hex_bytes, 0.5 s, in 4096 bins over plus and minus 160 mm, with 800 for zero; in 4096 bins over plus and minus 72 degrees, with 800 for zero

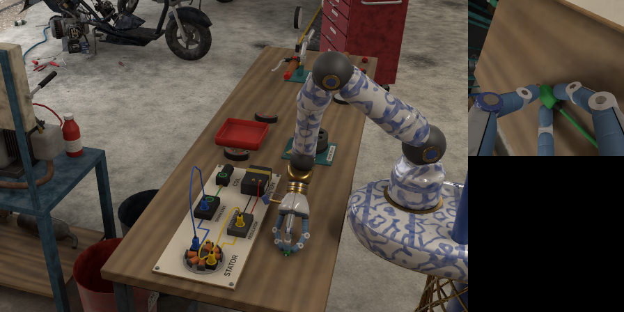R 154 998 1182, -18 73 -66, 19 68 70, 20, tips 0 -17 147, 17 9 147, -16 9 147. Base. Camera 1857, 0 51 86, 100 0 0

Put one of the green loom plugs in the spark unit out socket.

7F9827825800800800FFF8008827C175579879F8A27A57A3800800800
